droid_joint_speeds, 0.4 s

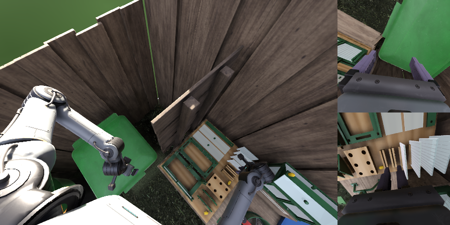R joints 0 -1 15 87 19 -86 74, 408 -364 152, 0 0 -100, 95 -32 1, 20. L joints 51 57 -120 136 -49 -58 152, 112 229 235, 0 0 -100, 0 100 0, 94. Torso joints 760. Base. Camera 212 28 1019, 35 19 -92, 48 -88 0

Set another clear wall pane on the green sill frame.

[0.00, 0.00, 0.00, 0.00, 0.00, 0.00, 0.00, 0.79, 0.00, 0.00, 0.00, 0.00, 0.00, 0.00, 0.00, 0.00, 0.000, 0.102, -0.026, -0.005]
